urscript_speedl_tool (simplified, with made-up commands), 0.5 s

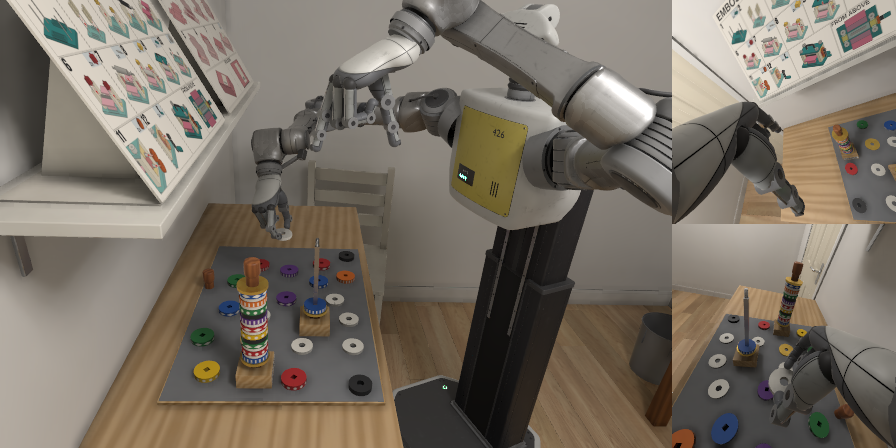R -106 526 1022, 34 94 -6, -30 5 -95, 24, tips 15 22 122, 17 76 124, 7 48 68, -11 47 61. L 37 179 654, 0 100 0, 92 0 40, 74, tips 9 10 133, 16 -112 134, 7 -47 80, -11 -43 71. Base. Camera 1569, 2 44 90, 100 -5 0

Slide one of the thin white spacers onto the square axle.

right: speedl(in_tool([0.154, 0.142, -0.072, -0.02, 0.00, 0.04]), a=5)
right: rq_move(232)
right: set_thumb([-0.001, -0.009, 0.002])
right: set_index([0.000, 0.008, 0.002])
right: set_middle([0.000, 0.000, 0.000])
right: set_ring([0.000, 0.000, -0.002])
left: speedl(in_tool([-0.001, 0.000, 0.000, 0.00, 0.00, 0.00]), a=5)
left: rq_move(74)
left: set_thumb([0.000, 0.000, 0.000])
left: set_index([0.000, 0.000, 0.000])
left: set_middle([0.000, 0.000, 0.000])
left: set_ring([0.000, 0.000, 0.000])
set_base([0.000, 0.000, 0.000])
